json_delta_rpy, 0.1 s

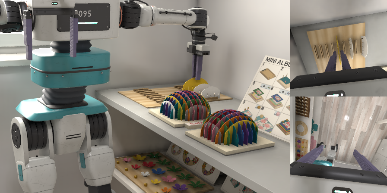R 329 -200 325, 0 0 -100, 0 -100 0, 128. L -119 752 87, 1 0 -100, 100 -9 1, 18. Base. Camera 1662 -773 573, -80 55 -25, 56 83 4

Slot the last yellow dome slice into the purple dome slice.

{"left": {"rotation": {"roll": 0.0, "pitch": 0.0, "yaw": -0.5}, "grip": 0.00}}
